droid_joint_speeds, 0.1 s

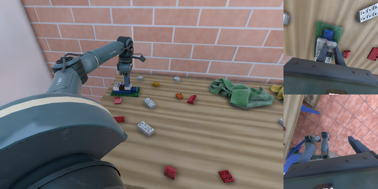R joints 131 68 -95 116 -60 113 -127, 330 -301 278, 0 0 -100, 0 -100 0, 110. L joints 71 77 -62 57 -98 95 -62, 407 650 68, -1 -1 -100, -66 -75 1, 24. Torso joints 299. Base. Head 54 34. Camera 81 71 445, 49 67 -57, 81 -59 0

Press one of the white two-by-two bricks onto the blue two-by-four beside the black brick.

[0.00, 0.00, 0.00, 0.00, 0.00, 0.00, 0.00, 0.00, -0.04, 0.00, -0.01, 0.03, 0.02, -0.04, 0.03, 1.00, 0.000, 0.000, 0.000, 0.00, 0.00, 0.00]
